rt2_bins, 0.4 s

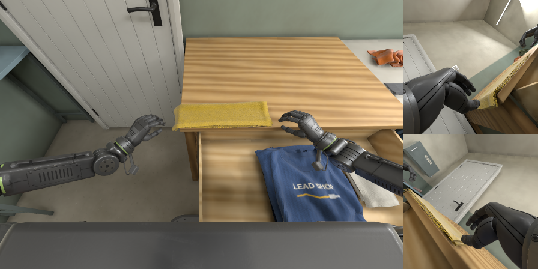R 454 -292 187, 61 55 -58, 43 38 82, 19, tips 13 23 104, 18 55 105, 3 56 105, -11 56 102, -23 57 92. L 446 148 177, 61 -55 -57, -42 38 -82, 17, tips 13 -25 104, 18 -54 105, 4 -54 105, -11 -54 102, -23 -56 91. Base. Head 0 57. Camera 122 0 636, 54 0 -84, 0 -100 0

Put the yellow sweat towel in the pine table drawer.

0 128 123 139 125 131 132 193 128 128 128 128 128 128 128 128 128 128 128 128 128 128 128 130 130 129 139 113 126 212 128 125 128 128 129 128 128 128 128 128 128 128 128 128 128 128 128 128 128 128
